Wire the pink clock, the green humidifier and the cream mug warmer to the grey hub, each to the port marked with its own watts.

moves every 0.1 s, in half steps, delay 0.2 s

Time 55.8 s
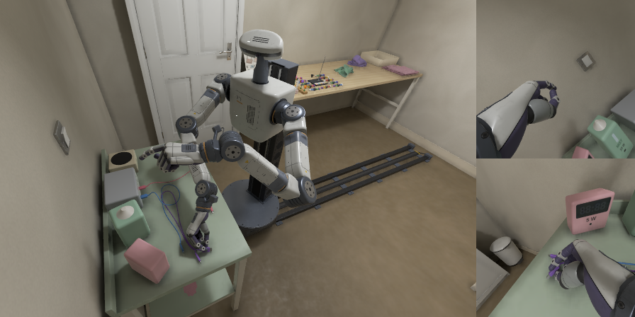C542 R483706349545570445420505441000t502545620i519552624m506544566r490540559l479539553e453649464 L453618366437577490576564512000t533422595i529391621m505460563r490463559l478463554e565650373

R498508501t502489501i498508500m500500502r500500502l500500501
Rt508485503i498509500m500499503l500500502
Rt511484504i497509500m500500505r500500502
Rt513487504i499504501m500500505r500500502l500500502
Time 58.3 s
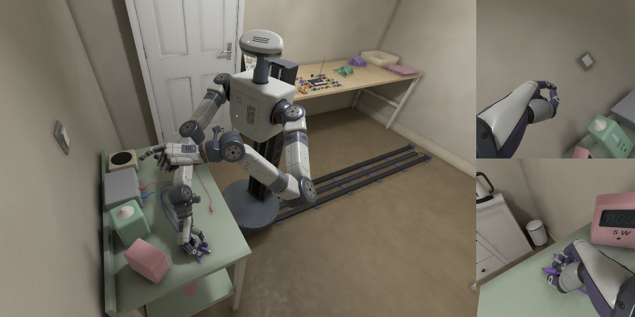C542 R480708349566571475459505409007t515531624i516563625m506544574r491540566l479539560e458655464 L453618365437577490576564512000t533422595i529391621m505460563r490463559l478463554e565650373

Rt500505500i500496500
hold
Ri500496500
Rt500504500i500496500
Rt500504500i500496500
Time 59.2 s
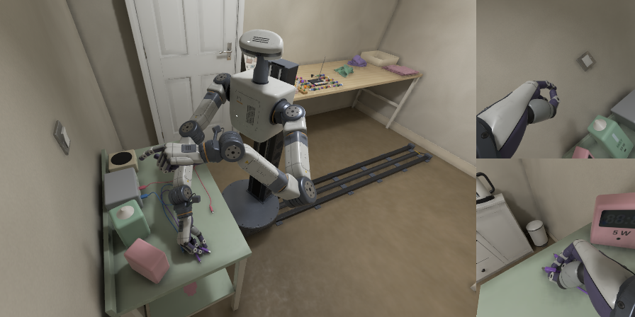C542 R480708349566571475459505409000t515537625i516558626m506544574r490540566l479539560e458655464 L453618365437577490576564512000t533422595i529391621m505460563r490463559l478463554e565650373

Ri503483493m500500497r500500497
Ri503482493m500500497r500500497l501501497
Rt502517494m500500497r500500497
Rm500500497r500500497l500500498
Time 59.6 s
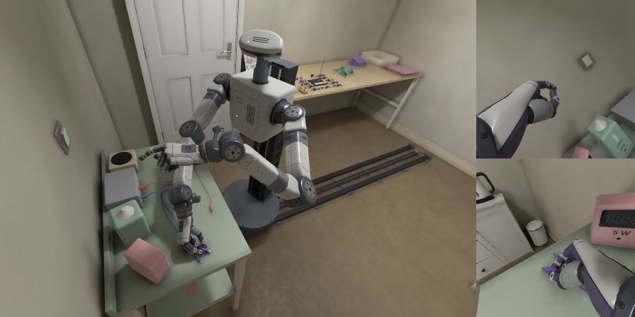C542 R480708349566571475459505409000t515538624i516557625m507544570r490540562l479539556e458655464 L453618365437577490576564512000t533422595i529391621m505460563r490463559l478463554e565650373

Rm500500497r500500497l500500498
hold
R497492504t502518493m500500497r500501498l500501498 L497500504
R490470512 L488500511500502500500
R479454525500504496500m500500497r499501498 L477500521501504497500
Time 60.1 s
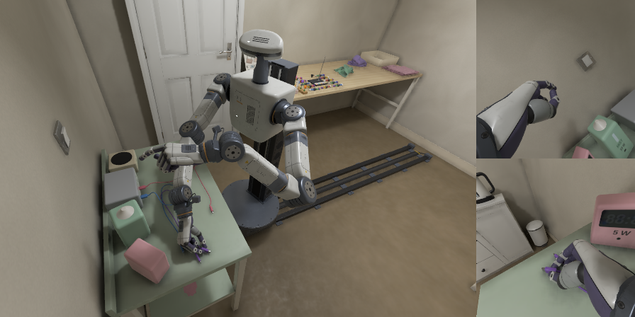C542 R480707349566571475459505409000t515538624i516556625m507544567r491540559l479540553e457655464 L453618365437577490576564512000t533422595i529391621m505460563r490463559l478463554e565650373

R466454543502514486500 L469502527500504496500
R461466554502522478500m500501498r500501499l500501499 L463506533500504496500
R460474557504526473500 L458510536500506496500
R463480555503526471500 L455512539499508494500
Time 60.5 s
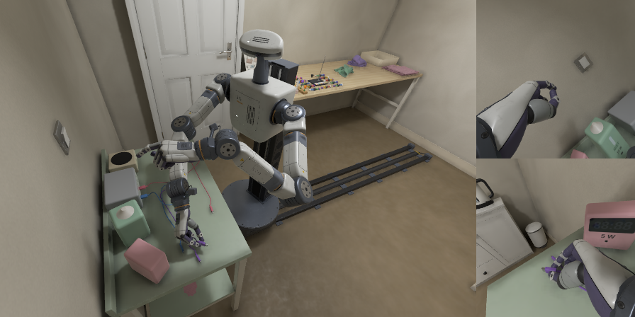C542 R475699355568567470453508412000t515538624i516556625m507544563r490541557l479541552e441649473 L448619370438578491577563510000t533422595i529391621m505460563r490463559l478463554e559649373

R466486552503526471500r499502499 L455516539498508492500
R467490549503526471500 L456518541498510492500
R468490546505526470500 L457522538500510491500
R470492545505526470500 L457526538501510493500
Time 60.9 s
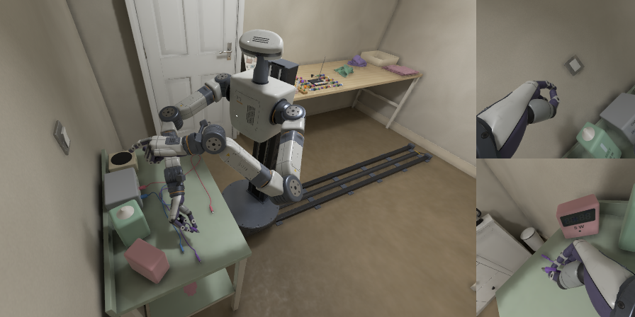C542 R467695366573554458440520422000t515538624i516556625m507545563r490542556l478542551e428646486 L439622378441581494581559505000t533422595i529391621m505460563r490463559l478463554e549648375

R470494543503528471500 L457528538499510494500
R470496543504528473500 L459530537498512492500
R472498542504526473500 L459532535499512489500
R473498539501526472500 L461536534500510491500
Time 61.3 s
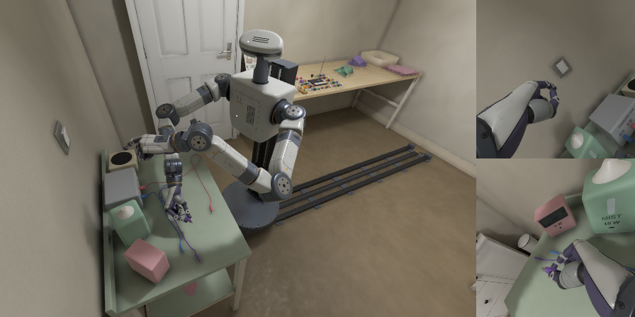C542 R461693375573539444432535436000t515538624i516556625m507545563r490543556l478542551e423654499 L430627387446584498584554499000t533422595i529391621m505460563r490463559l478463554e541648378

R473498539501526472500 L463538533500510491500
R473498539504526473500 L463538533500512491500
R475498538504526473500 L463540533500512491500
R477500537504526473500 L464542530498510492500
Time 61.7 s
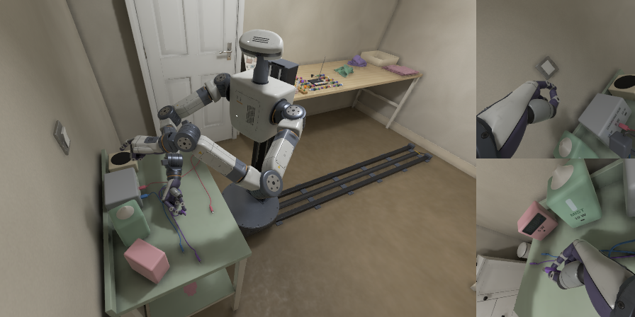C542 R455691383567527431429550450000t515538624i516556625m507545563r490543556l478542551e422662511 L422635394452588502587548491000t533422595i529391621m505460563r490463559l478463554e534649381

R475500538503526471500 L466544529498510492500
R475500538501526472500 L467546528499512489500
R477500537502526474500 L469546527499512489500
R477500537502526474500 L471546526500510491500
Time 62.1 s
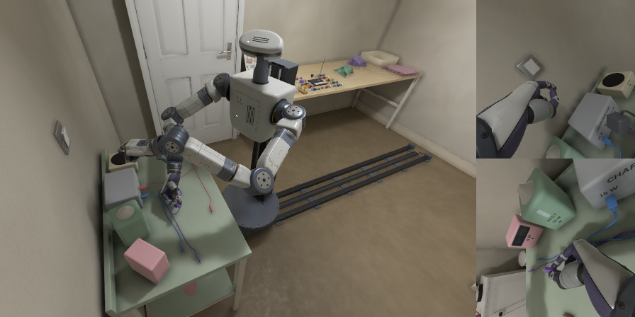C542 R449691391557516419433566466000t515538624i516556625m507545563r490543556l478542551e423669521 L414645401458591505589542484000t533422595i529391621m505460563r490463559l478463554e527650386

R476500535504526473500 L471550526499510494500
R476502535504526473500 L470552525499510494500
R476500535504528473500 L472552524500510491500
R477500537502528474500 L474552523500508491500
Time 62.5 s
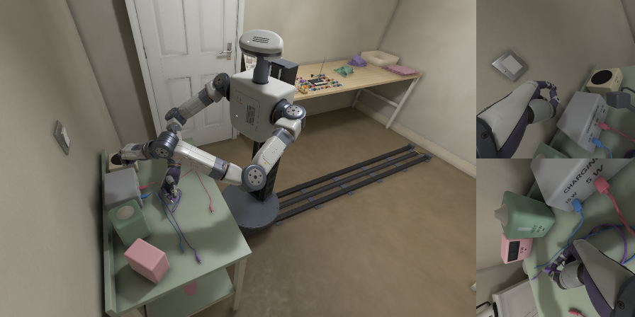C542 R443691399543508410442579480000t515538624i516556625m507545563r490543556l478542551e426674529 L408655407465593508590536476000t533422595i529391621m505460563r490463559l478463554e521651391

R475500538502526474500 L475552522499508494500e477504521
R476502535501526472500 L477554521499508494500e479504520
R473502534501526472500 L478554518499508494500
R474502536504526473500 L478556518500506496500
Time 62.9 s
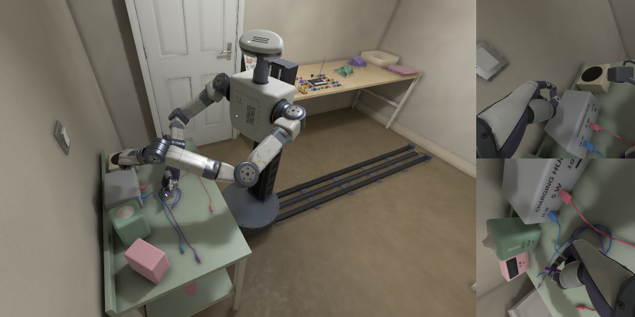C542 R437690406525503403456589491000t515538624i516556625m507545563r490543556l478542551e428678536 L403666412471595509590530470000t533422595i529391621m505460563r490463559l478463554e516652395

R472502537504526473500 L482554516
R472502537502526474500 L487550514
R472502537502526474500e503500528 L491544509
R470504538504526473500 L494540505
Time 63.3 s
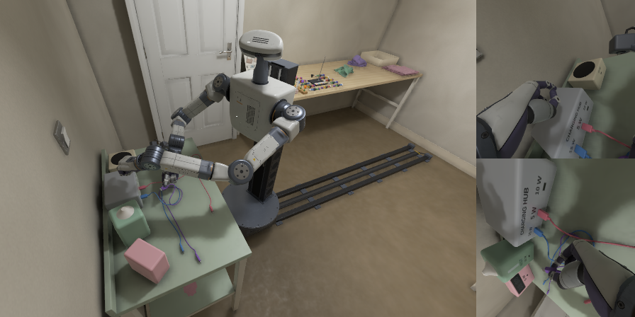C542 R431691414506502400474597500000t515538624i516556625m507545563r490543556l478542551e430680542 L399678416474596510590528467000t533422595i529391621m505460563r490463559l478463554e512655401

R469506539504526473500 L496536502
R467508540502526474500 L499532503
R463508542502528474500 L500526500
R460508544504526473500 L500520500
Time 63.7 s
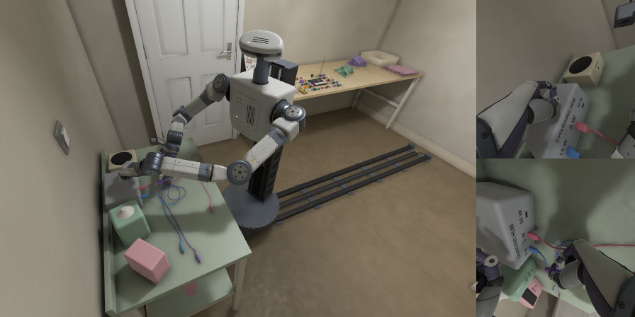C542 R423692422487505401494600506000t515538624i516556625m507545563r490543556l478542551e431680548 L398686417474596510590528467000t533422595i529391621m505460563r490463559l478463554e512659403

R453512545504526473500t503517493 L502520499
R450518542503524476500 L502518499
R452522534502514486500 L502516499
R455524526501506493500 L502518499
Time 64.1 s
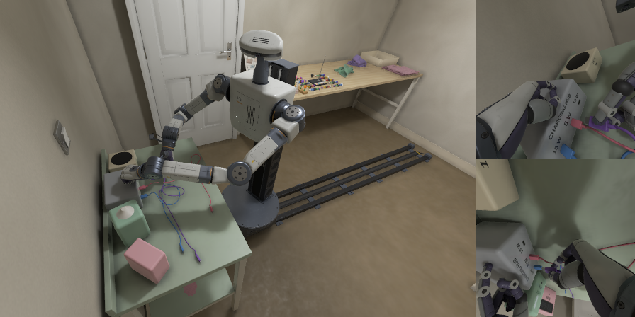C542 R414694432470511405515599507000t515538624i516556625m507545563r490543556l478542551e431679554 L398690417473596510590529467000t533422595i529389621m505460563r490463559l478463554e513660404

R464526512 L500520500i500502501
R473524505 L500520500i500502502
R487514500 L500518500497502495500i500505503
Li500505503
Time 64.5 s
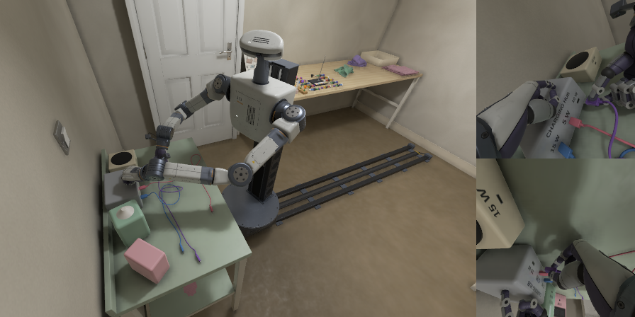C542 R405699437466513407520598507000t515538624i516556625m507545563r490543556l478542551e431677557 L398691417472595511590530467000t533422595i529386619m505460563r490463559l478463554e514662404

Li500506503
Li500507503
hold
Li500507503
R496502497 Li500508503
L498518501
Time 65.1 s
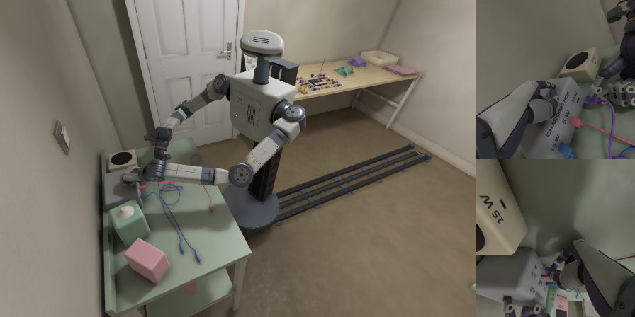C542 R405700437466514407520598507000t515538624i516556625m507545563r490543556l478542551e431677558 L398691417471595511589531467000t533422595i529386620m505460563r490463559l478463554e514662404

Li500509503
R496504500 Li500510504
Li499512504
Li499512504
R492504497501500502500 L500524500i499513504
R486508494502500504500 L502530499i499513504
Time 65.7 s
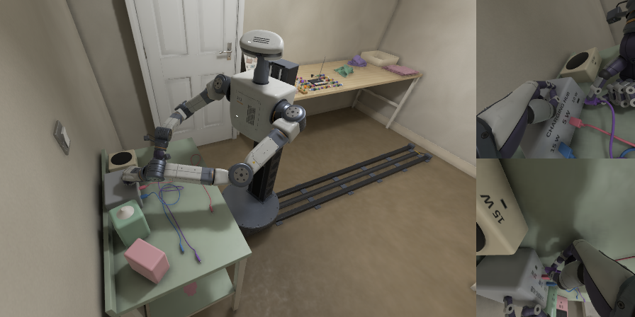C542 R404700437466513407520598507000t515538624i516556625m507545563r490543556l478542551e431677557 L398691417471595511589531467000t533422595i529387620m505460563r490463559l478463554e513662404

R485508492504500503500 L502534499i499514504
R485508492 L501538497
R488506495 L501538497i500515505
Li500515505
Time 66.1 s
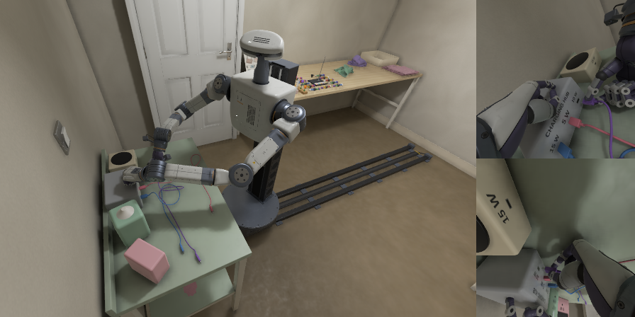C542 R402701436466514407518598508000t515538624i516556625m507545563r490543556l478542551e431677555 L398692417470595512589532467000t533422595i529386619m505460563r490463559l478463554e514663404

hold
Li499517506
hold
Lt500501501i499518507
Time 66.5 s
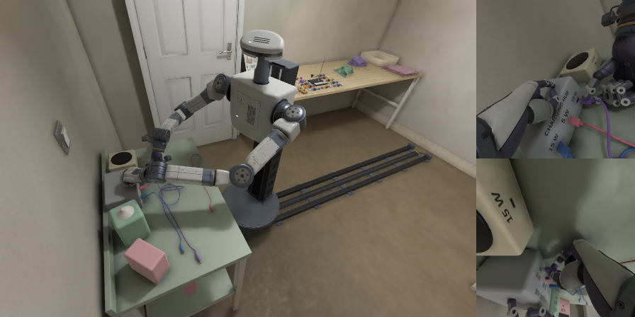C542 R401701435466514407518598508000t515538624i516556625m507545563r490543556l478542551e431677555 L398692416469594512588533467000t533422594i529384619m505460563r490463559l478463554e514663404

R495504498 Li499519507
R495506498 Li499520507
Li498522507
Li498523507
R495504498 Li498524507
Li498524507
Li498525507
R494502497 Li498525507
R493502495 Li498526507
R491504496 Li498527507
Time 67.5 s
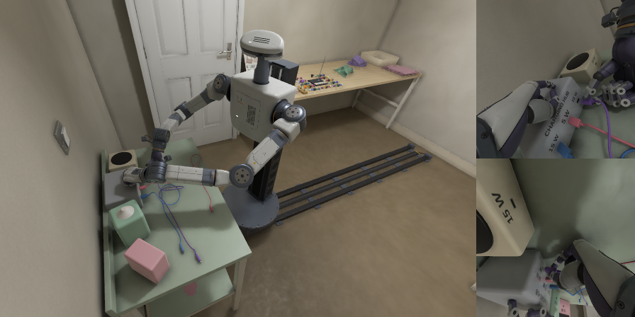C542 R401702435466514407518598508000t515538624i516556625m507545563r490543556l478542551e431677555 L398692417469594512588534467000t533422595i529386619m505460563r490463559l478463554e514663404

R489504497 Li498527507
R488504495 Li497528507
R488504495 Li497529507
Li497530507
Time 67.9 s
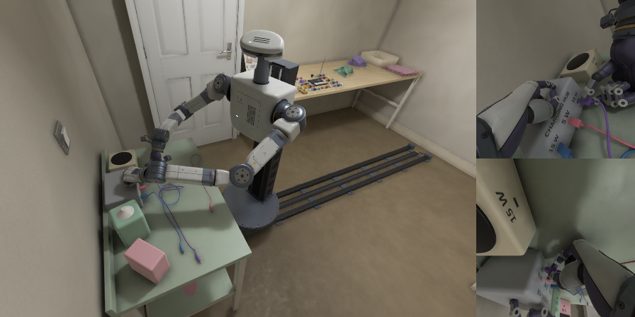C542 R400701435466514407518598508000t515538624i516556625m507545563r490543556l478542551e430677554 L398692417468594512588534467000t533422595i529387620m505460563r490463559l478463554e514663404

hold
R494502497 Li498530507
hold
Rt504523490i505475488
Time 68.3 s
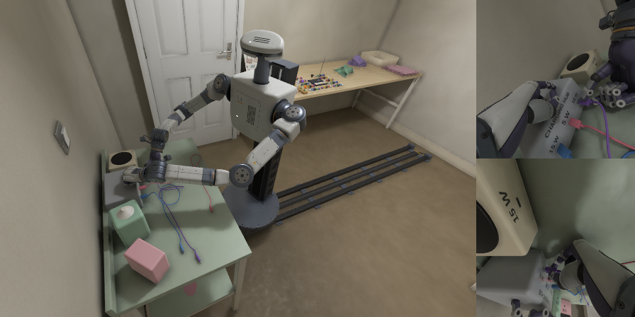C542 R400702435466514407518598509000t515538624i516556625m507545563r490543556l478542551e430677554 L398692417468594512588534467000t533422595i529388621m505460563r490463559l478463554e514663404

R494504497499500498500t505531485i507468482
R491502496498502496500i507468481
R487502496498502492500t505532484i507468481 L505540497
R483502493497502490500t506532484 L508540498
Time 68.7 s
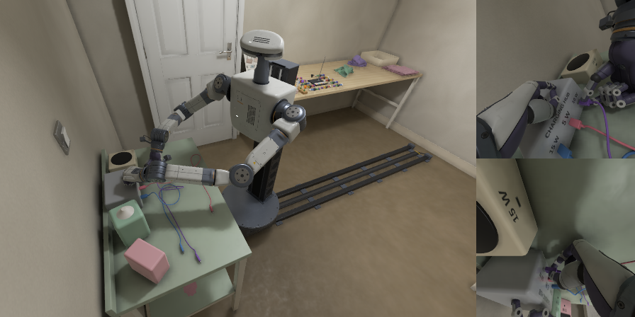C542 R400702435466514407520598508000t515539624i516556625m507545563r490543556l478542551e430677554 L398692417468594513588534467000t533422595i529389621m505460563r490463559l478463554e514663404

R480502492496502493500 L509540500
R479500491498502496500 L509540500i499530506
R477498490 L509540500
R477498490
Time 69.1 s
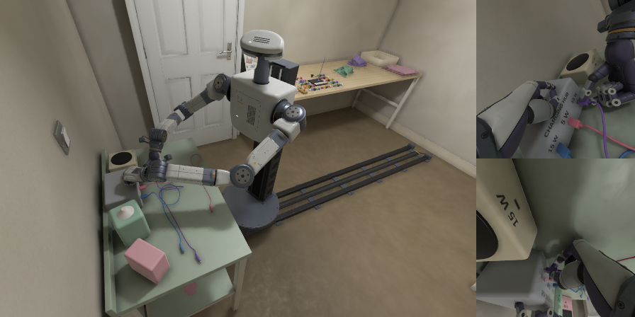C542 R399702434466515407525597506000t513540623i516557625m507545563r490543556l478542551e430677554 L399692417468594512588534468000t533422595i527387621m505460563r490463559l478463554e515664404

R479498491t508529485 L508538498i501532506
Li501533506
L508538498i501534506
Li501535506
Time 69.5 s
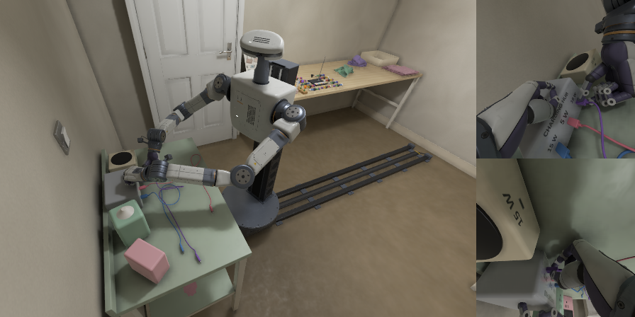C542 R398702434466515407525597507000t513541623i516558625m507545563r490543556l478542551e430677553 L399692417469594512589534468000t533422595i527386620m505460563r490463559l478463554e515664403

R486498494 L507538496i501536506
R492500497 L504538495
R496500500 L503538496i501536506
R501502502 L503538496i501536506
R502502504 L503540496
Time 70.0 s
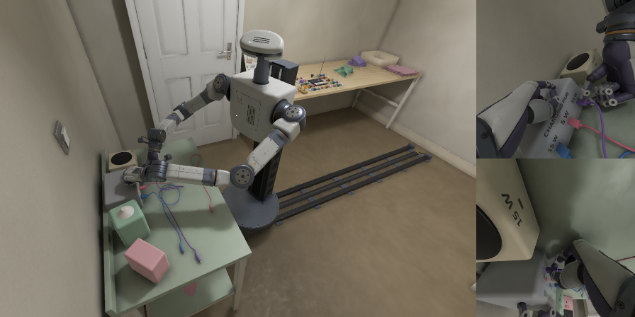C542 R398702434466515407525597506000t514541623i516558625m507545563r490543556l478542551e430677553 L398692417468594512589534468000t533422595i529388620m505460563r490463559l478463554e515663404

R501502502499500498500
R501502502
Li497534505
hold
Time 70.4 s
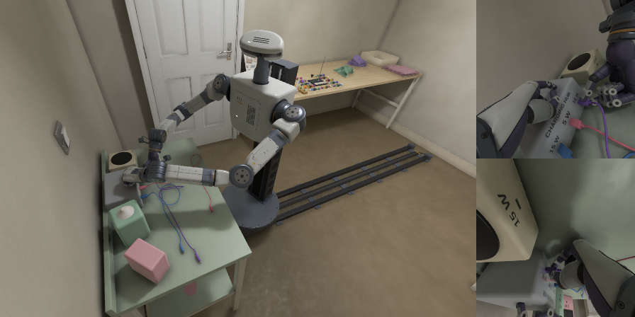C542 R398702434466515407525597506000t515540623i516557625m507545563r490543556l478542551e430677554 L398692417468594513588534468000t533422595i531389621m505460563r490463559l478463554e514663404

R501500502t505518493i504478491 L508528498i496533505
R501498502t501503499i501496499 L512498494
R501496506t500498500i500502500 L520462487494500488500i497532505
R504492512t500497500i500504500 L529428478495496494500i497529504e517466459
R510490519t501496500 L536408470496492502500
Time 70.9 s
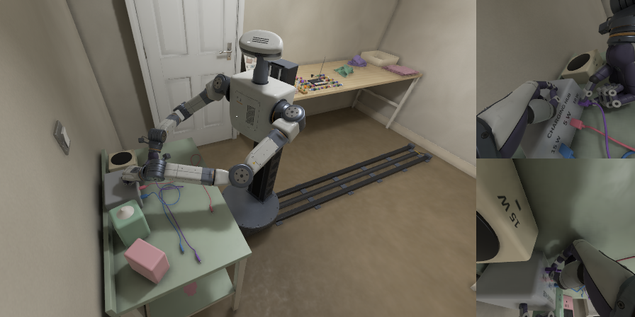C542 R398702434466515407526596506000t514538624i516559626m507545563r490543556l478542551e430677554 L399688416472595511590531468000t533422595i529410625m505460563r490463559l478463554e515661402

R514488527t500497500 L539400466499490507500i501486499
R515482533i500499499 L543406462500488509500t500498498i502478497
R522466534501498502500t500498500i500499499m500500501r500499501l500500501 L548412457501486511500i502479496
R530456518502494508500m500499505r500498504l500499504 L554416452500482513500i500485496
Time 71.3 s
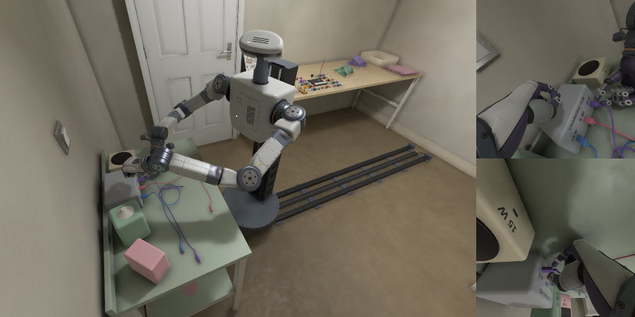C542 R401699440466515407526597506003t514535624i516562626m507545563r490543556l478542551e430675560 L407668408467594508590534474000t533423595i529405625m505460563r490463559l478463554e522656392

R535458481503486519500t501497500m500499504r500499503l500499503 L559420449501482515500
R537466449504478525500t501498501m500499507r500499506l501498505 L561424448501482515500
R536476439504476529500m499500504l500500503 L562432445503482514500
R533484442504476529500m499501504r500500504l500500503 L562432442503482514500
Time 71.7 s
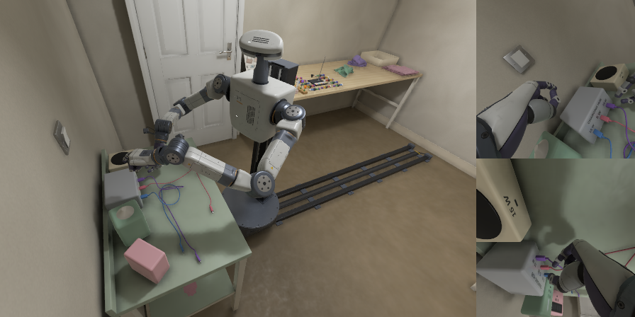C542 R408690437473513405514599510006t515532624i516562625m507544568r490541560l478540555e428673558 L419650398456590504589544486000t533422595i529390621m505460563r490463559l478463554e534655383

R531488448504476529500m500500502r500500502e488500452 L562434442501482515500
R529490448505476531500m500500502r500500502l501500501 L565436443501482515500
R529494451504476529500m500500502l501500501 L566440441501482515500e565492477
R529496451504476529500m500500502r500500502 L569442437501482515500e565484477
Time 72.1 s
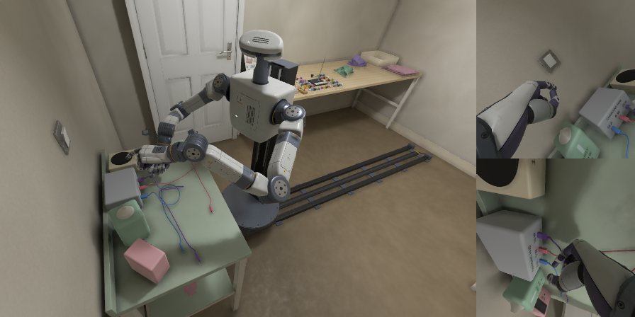C542 R415687425488512401489599513006t515532625i516562625m506544572r490541564l478540558e426674547 L432636385446584498584554499000t533422595i529390621m505460563r490463559l478463554e547654377

R528498454504476529500l500499501 L569442437502484512500e562486481
R526498455506476529500m500500501 L568446440501486511500
R524498456507476530500 L563452444500490509500
R524500456505476531500 L548464454501492506500
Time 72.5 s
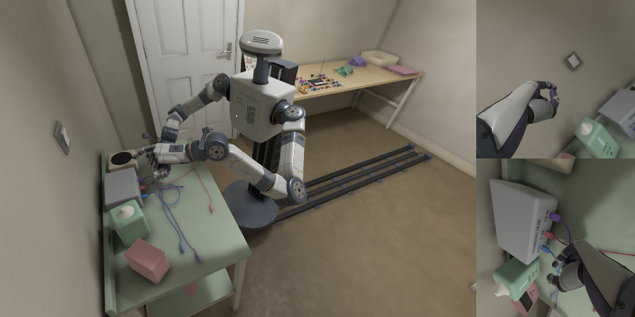C542 R422686415503514401466593513006t515532625i516562625m506544574r490541566l478539559e425674538 L446623372438578492578562509000t533422595i529390621m505460563r490463559l478463554e560651373

R526502455504476529500 L525480475
R524502456504476529500
R523502458504476529500 L498502501
R525502457504476529500
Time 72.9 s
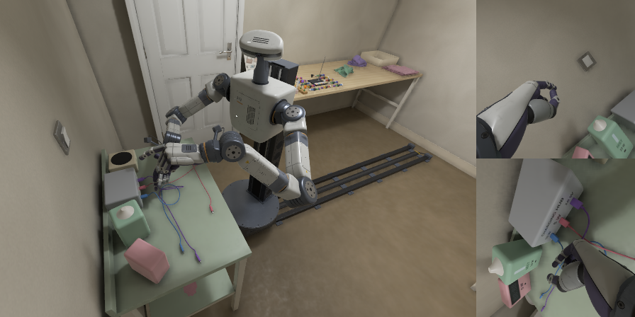C542 R428687406516520403444582508006t515532625i516562625m506544574r490541566l478539559e424673529 L453618365437577490576564512000t533422595i529390621m505460563r490463559l478463554e565649372

R525502457504476529500
R526504455506476529500
R524506456506478529500
R525504457504478529500
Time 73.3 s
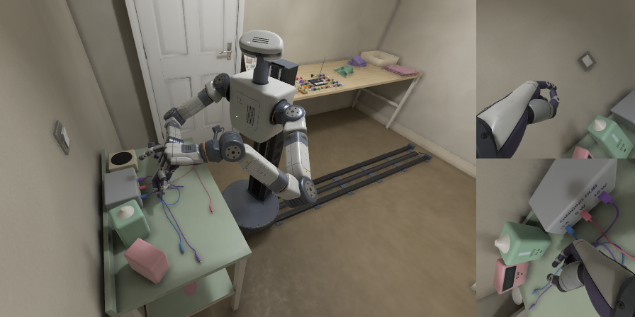C542 R433688396528529408427568499006t515532625i516562625m506544574r490541566l478539559e424670520 L453618366437577490576564512000t533422595i529390621m505460563r490463559l478463554e565649372

R527504457504476529500
R526506455504476529500
R527508452504476529500
R530510453505476531500
